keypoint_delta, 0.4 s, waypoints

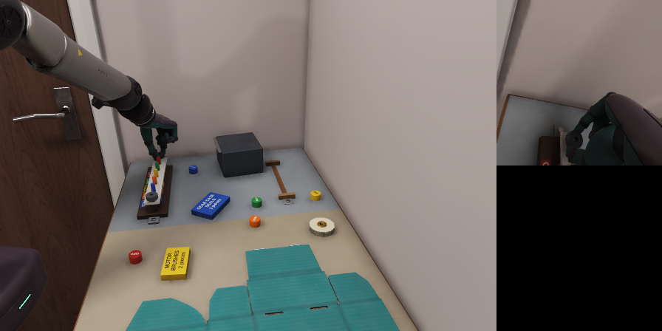R -254 425 930, 1 100 4, 34 -4 94, 8, tips 15 30 124, 15 64 125, 7 43 71, -10 40 62, -21 39 57. Base. Camera 483, -1 45 89, 100 3 0

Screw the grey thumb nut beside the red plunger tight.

R499500501500499509501500490t503531487i506470486m500500496r500501496l501501497 B500500500
